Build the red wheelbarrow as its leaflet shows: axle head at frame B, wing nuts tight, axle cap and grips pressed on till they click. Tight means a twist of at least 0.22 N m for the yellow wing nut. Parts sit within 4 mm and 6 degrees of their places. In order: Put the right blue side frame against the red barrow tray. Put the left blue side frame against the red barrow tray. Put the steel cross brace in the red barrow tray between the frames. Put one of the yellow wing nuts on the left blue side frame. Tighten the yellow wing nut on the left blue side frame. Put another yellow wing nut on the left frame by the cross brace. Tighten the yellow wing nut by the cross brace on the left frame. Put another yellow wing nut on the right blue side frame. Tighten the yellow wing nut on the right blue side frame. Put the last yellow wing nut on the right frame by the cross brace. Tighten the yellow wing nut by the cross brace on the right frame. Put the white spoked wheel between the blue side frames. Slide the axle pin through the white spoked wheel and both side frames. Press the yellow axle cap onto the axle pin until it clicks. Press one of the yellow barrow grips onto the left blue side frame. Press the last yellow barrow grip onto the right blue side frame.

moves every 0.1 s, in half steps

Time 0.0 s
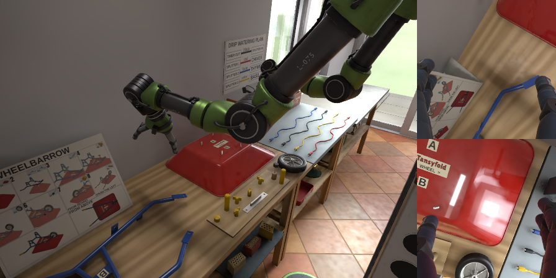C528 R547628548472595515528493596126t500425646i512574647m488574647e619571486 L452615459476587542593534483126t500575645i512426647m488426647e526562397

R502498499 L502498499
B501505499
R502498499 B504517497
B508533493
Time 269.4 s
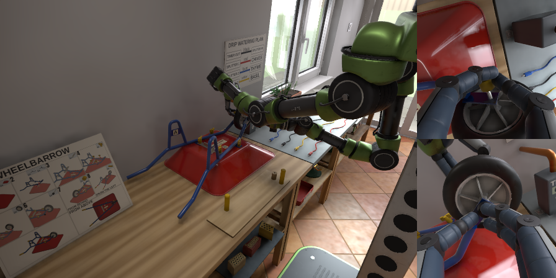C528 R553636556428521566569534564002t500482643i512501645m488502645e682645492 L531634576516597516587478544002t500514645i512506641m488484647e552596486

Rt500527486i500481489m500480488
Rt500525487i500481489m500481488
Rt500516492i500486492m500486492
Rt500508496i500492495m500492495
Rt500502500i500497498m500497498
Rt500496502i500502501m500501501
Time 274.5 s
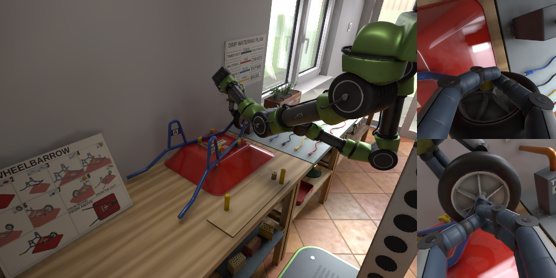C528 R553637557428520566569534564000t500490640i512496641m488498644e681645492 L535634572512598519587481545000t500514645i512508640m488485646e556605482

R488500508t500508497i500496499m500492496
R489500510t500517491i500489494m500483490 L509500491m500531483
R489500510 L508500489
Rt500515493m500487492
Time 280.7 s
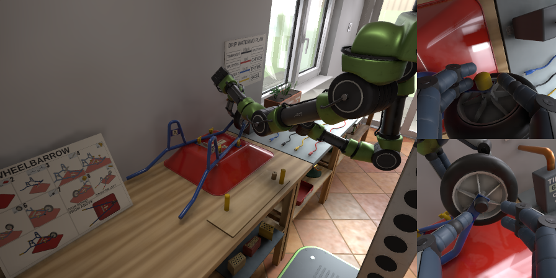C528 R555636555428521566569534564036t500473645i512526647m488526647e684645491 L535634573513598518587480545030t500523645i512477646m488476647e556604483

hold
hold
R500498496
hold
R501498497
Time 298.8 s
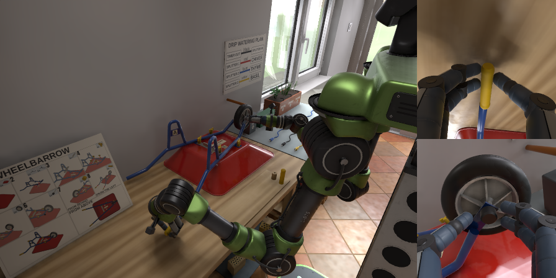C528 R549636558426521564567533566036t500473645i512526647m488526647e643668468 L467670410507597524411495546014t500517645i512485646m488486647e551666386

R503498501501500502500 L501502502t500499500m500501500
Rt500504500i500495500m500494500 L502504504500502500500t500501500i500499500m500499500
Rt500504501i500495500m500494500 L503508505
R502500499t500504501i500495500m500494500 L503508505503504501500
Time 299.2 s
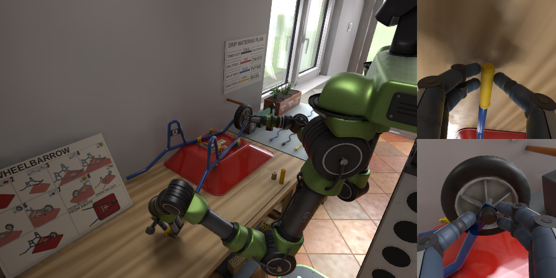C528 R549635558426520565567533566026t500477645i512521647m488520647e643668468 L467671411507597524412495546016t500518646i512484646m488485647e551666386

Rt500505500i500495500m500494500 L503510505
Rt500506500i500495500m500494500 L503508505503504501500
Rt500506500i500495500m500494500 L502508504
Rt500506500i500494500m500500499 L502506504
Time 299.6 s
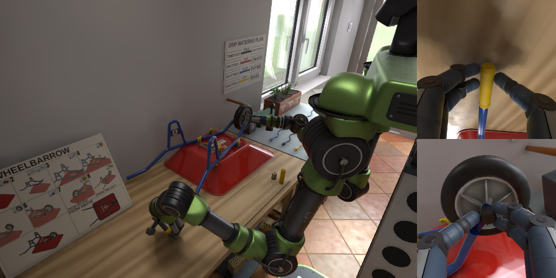C528 R549636558426520565567533566016t500482646i512516647m488515648e643668468 L468673412507597525412494548017t500518646i512484646m488484647e552666386

Rt500507497i500495498m500494497
Rt500519490i500485493m500484493
Rt500528483i500477488m500476489
Rt500530482i500475488m500476489
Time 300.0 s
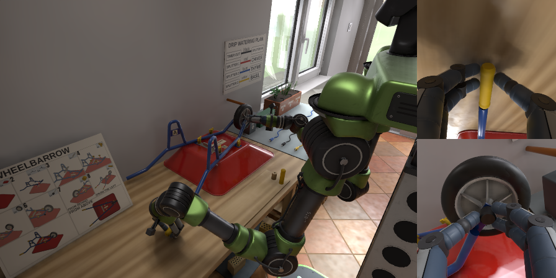C528 R549635558426520565567534566013t500484645i512515647m488513646e643668468 L468673412507597525413494548017t500518646i512484646m488484647e552666386

Rt500531481i500475487m500475487
Rt500531482m500475488 Lm500501499
hold
hold
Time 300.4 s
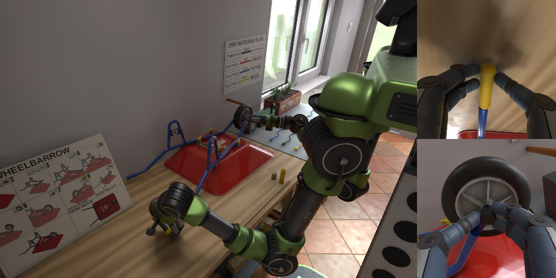C528 R549635558426520565567534566012t500485645i512514647m488513646e643668468 L468673412507597525413494548017t500518646i512484646m488484647e552666386

L504498500t500499499
L507500501502498499500
L508500503
L506498504m500501500
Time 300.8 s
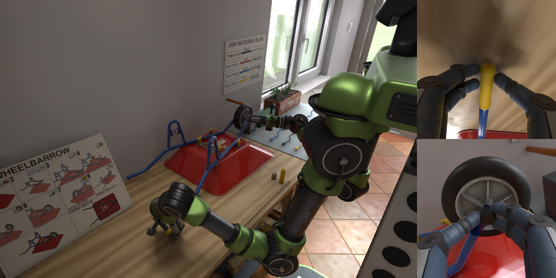C528 R549635558426520565567534566012t500485645i512514647m488513646e643668468 L468674412507597525412494548017t500518645i512484646m488484646e553666386

L504498505t500499500
L505498506
L505498506
L506496508
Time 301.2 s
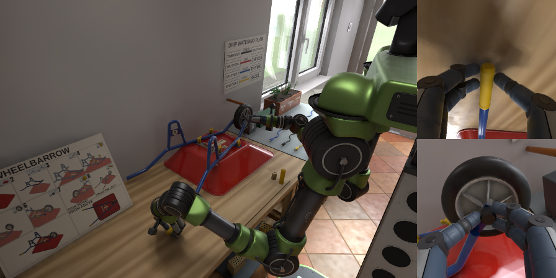C528 R549635558426520565567534566012t500485645i512514647m488513646e643668468 L469673413507596525412494547017t500518645i512484646m488484647e553666386

L506496508
Lt500499500
L504498505m500502500
L504498503
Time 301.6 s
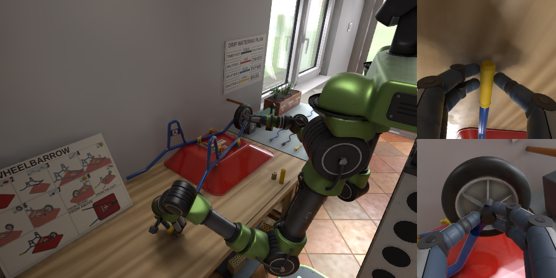C528 R549635558426520565567534566012t500485645i512514647m488513646e643668468 L469673414507596525412494547017t500518645i512484646m488484647e554666386

L504498503
Lt500499500
hold
hold
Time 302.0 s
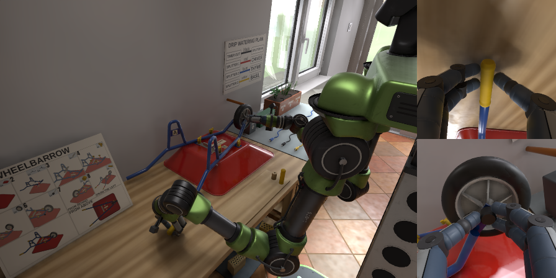C528 R549635558426520565567534566012t500485645i512514647m488513646e643668468 L470673415507596525412494547017t500518645i512484646m488485647e554666386

hold
hold
Lt500498499m500503499
Lt500495498i500503499m500505498
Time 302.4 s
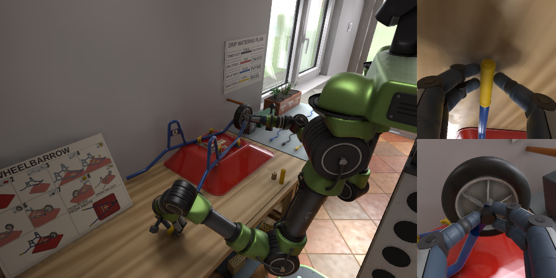C528 R549635558426520565567534566012t500485645i512514647m488513646e643668468 L470673415507596525412494547017t500518645i512484646m488485647e554666386

Lt500494498
L503498501
L504498503t500496499
L504498505t500497499i500503499
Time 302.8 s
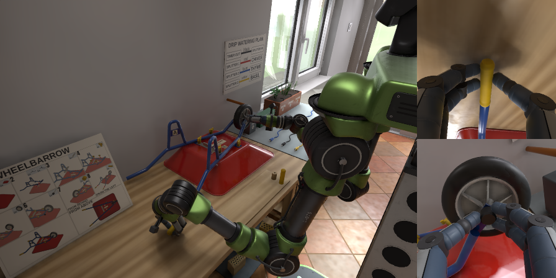C528 R549635558426520565567534566012t500485645i512514647m488513646e643668468 L470673415507596525412494547014t500516645i512484646m488486646e554666386

L505498506
L506496508m500505499
L507496510
L507496510
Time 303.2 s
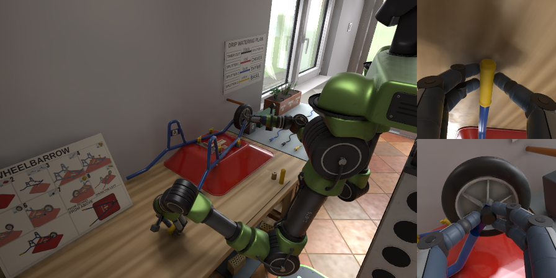C528 R549635558426520565567534566012t500485645i512514646m488513646e643668468 L470673416507596525412494547016t500517645i512484646m488485647e554666387

L507498510
L507498510
L506498508
hold
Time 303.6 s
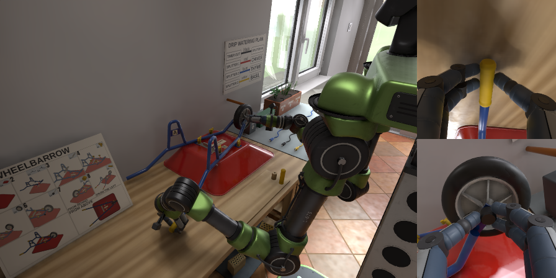C528 R549635558426520565567534566012t500485645i512514646m488513646e643668468 L471673417507596525412494547016t500517645i512484646m488485647e555666387

hold
hold
hold
L504498503
L504496505
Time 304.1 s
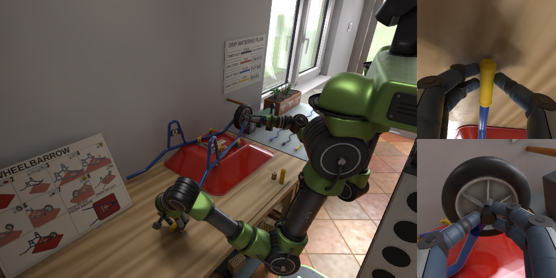C528 R549635558426520565567534566012t500485645i512514647m488513646e643668468 L471673418507596525412494547016t500518645i512484646m488485647e555666387

L507496510
L509496514
L510496517
L511496519
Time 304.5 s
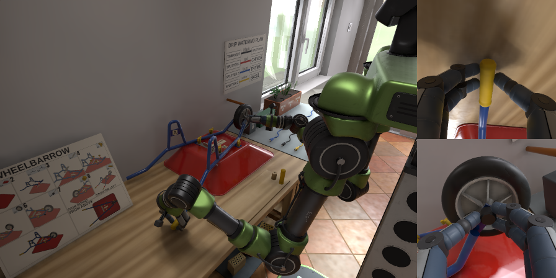C528 R549635558426520565567534566012t500485645i512514646m488513646e643668468 L472672420507596525412494547016t500518645i512484646m488485647e555667387

L513496518
L511496515
hold
L504498505
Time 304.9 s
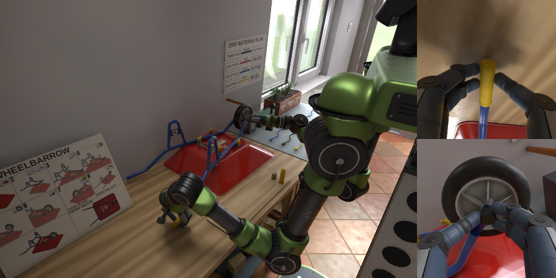C528 R549635558426520564567534566012t500485645i512514646m488513646e643668468 L474672422507596525412494547016t500518645i512484646m488485647e556667388

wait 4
R506502499 L504500500
L507500501
R512502501 L511500504
R517502503 L515498504
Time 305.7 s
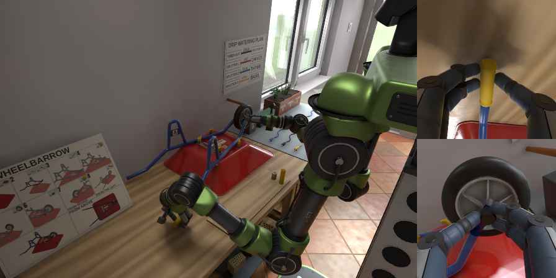C528 R549635558426520564567534566012t500484645i512514646m488513646e643668468 L474672423507596525412494547016t500518645i512484646m488485647e556667388

R522502505 L520498506
R527502505 L523498507
R529502506i500478489 L526500508
R530502508 L527500509
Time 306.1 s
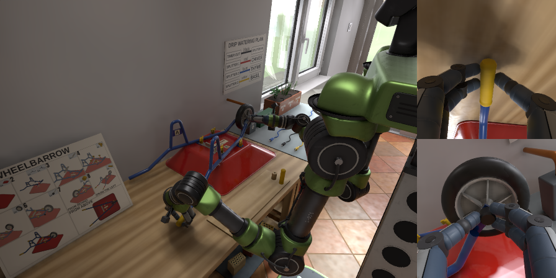C528 R552635559426520564566534566011t500484645i512512646m488513646e643668467 L477672423507596526412494547016t500518645i512484646m488485647e559667387

R531502509 L528500509
R529502510 L527500509
R526502508 L523500507
R523502507 L520500506
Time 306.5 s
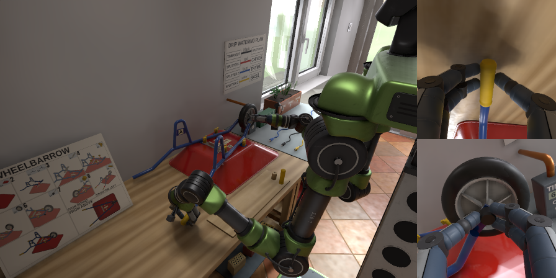C528 R556635560426520564566534566011t500484645i512512646m488513646e644668467 L481672425507596525412494547016t500518645i512484646m488485647e562667387

R520502506 L518500505
L513500505
hold
R508502503
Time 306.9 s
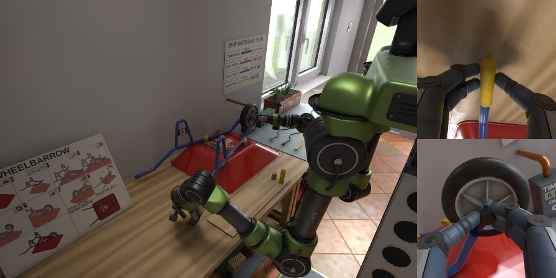C528 R557635560426520564566534566011t500484645i512512646m488513646e644668466 L482672425507596525412494547016t500518645i512484646m488486647e563668387

hold
hold
Ri500479490m500475487 L503498501i500502500m500505498
hold
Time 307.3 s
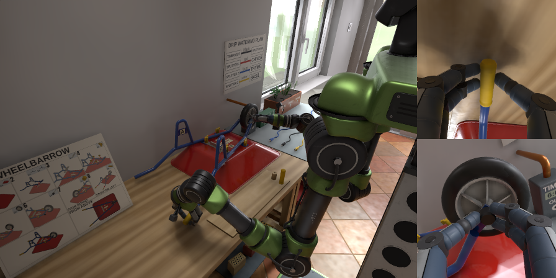C528 R557635560426520564566534566011t500484645i512512646m488513646e644668466 L482672425507596525412494547016t500518645i512484646m488486647e563668387

hold
hold
Lt500497499i500502499m500503499
R504502500 L502498499t500499500i500501500m500501500
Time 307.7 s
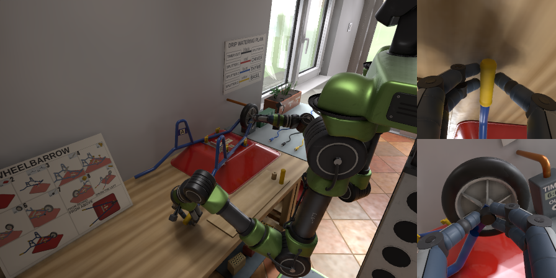C528 R557635560426520564566534566011t500484645i512512646m488513646e644668466 L482672425507596525412494547017t500518645i512484646m488485647e563668387

L501500497t500501500i500499500m500499500
R502502499 L498500492t500503500i500497500m500497500
L494502483i500497500
L487504473497500499500
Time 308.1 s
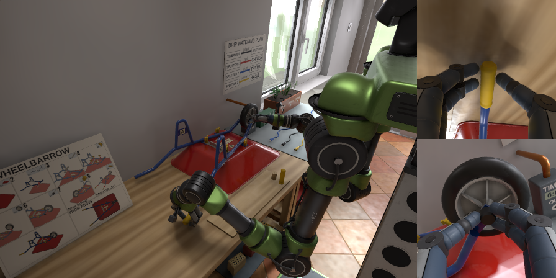C528 R557635560426520564567534566011t500484645i512512646m488513646e644668466 L482672424507596526412494547022t500521645i512482646m488483647e563668387

L481504465m500496500
L478506459497498499500t500499500i500499500m500497500
L479506461498498501500
L480504463
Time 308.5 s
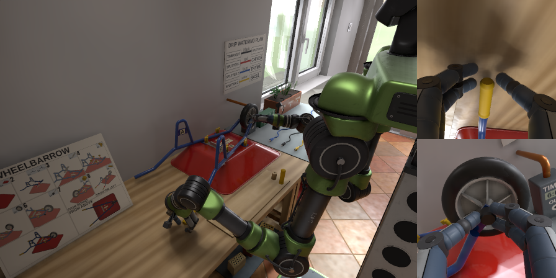C528 R557635560426520564567534566011t500485645i512512646m488513646e644668466 L479673419508597524412495547024t500521645i512481646m488480647e561667387

L484504470498498501500
L487502477
Ri500480491 Lt500501500
L498498492498500501500
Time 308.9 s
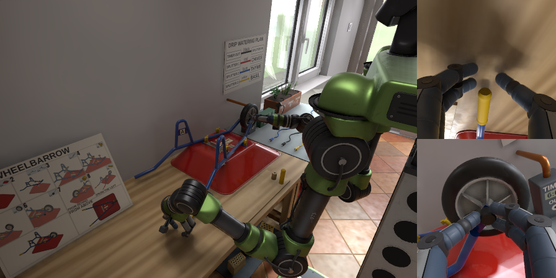C528 R557635560426520564567534566011t500485645i512513646m488513646e644668466 L476674415507597524411495546024t500521645i512481646m488480647e560667386

L501498497
hold
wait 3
L494498501t500495500i500504500m500506500
L488498503501498502500
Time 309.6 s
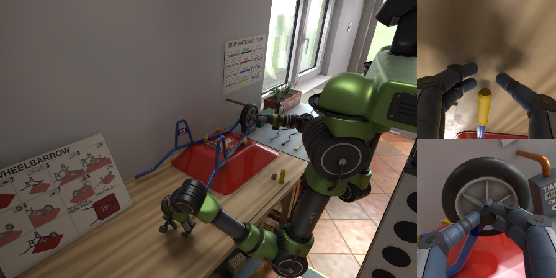C528 R557635560426520564567534566011t500485645i512513646m488513646e644668466 L476673414507597523412495546023t500521645i512481646m488481647e560667386

L487498504t500495500i500504500
Lt500495500i500504500m500506499
L500498504t500495500i500504500m500506499
L506498508t500495500i500504500m500506500
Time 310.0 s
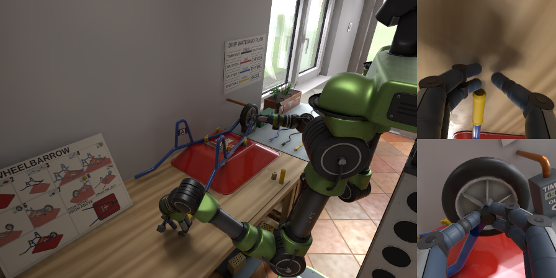C528 R557635560426520564567534566011t500485645i512513646m488513646e644668466 L474673415506597524411495546010t500514645i512486646m488488646e558667386

L509498514t500495500i500505500m500505500
L511496519t500495500i500505500m500504500
L513496523t500495500i500505500m500505500
L514494524t500495500i500505500
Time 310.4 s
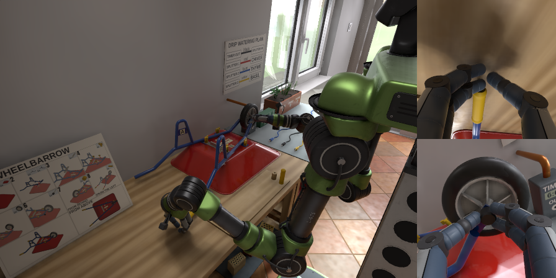C528 R557635560426520564567534566011t500485645i512513646m488513646e644668466 L476673418506597523411495546000t500508645i512491646m488493647e559667387

L516494524i500505500
L515494522t500492496i500506497m500506497
L511496519t500482490i500514493m500515493
L510498515t500475484i500519489m500521488
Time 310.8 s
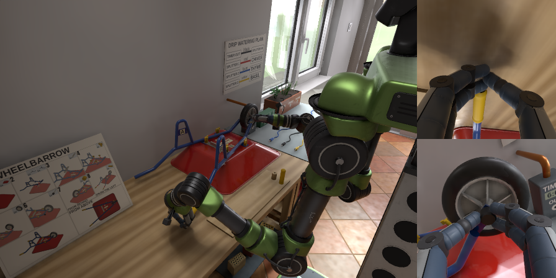C528 R557635560426520564567534566011t500485645i512513646m488513646e644668466 L478672421506597523411495546000t500503644i512496645m488497646e560667387

R501504497 L509498514t500478486i500517491m500519490
R500504496 L508498512t500486492i500511495m500513494
R499504494 L508496512t500493497i500506498m500507497
R498504492 L509496514t500499500i500501500m500501499
